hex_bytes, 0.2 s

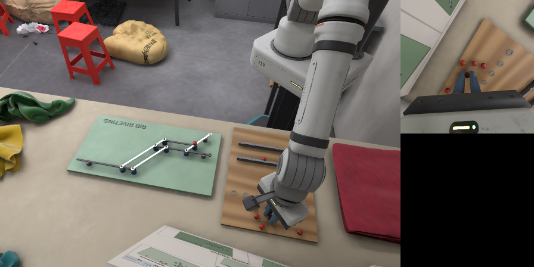R 191 619 243, 0 100 0, -45 0 90, 11. Base. Camera 650, 2 77 63, 100 -2 0

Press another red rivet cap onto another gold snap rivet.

8218476B2800800800FFA800800800
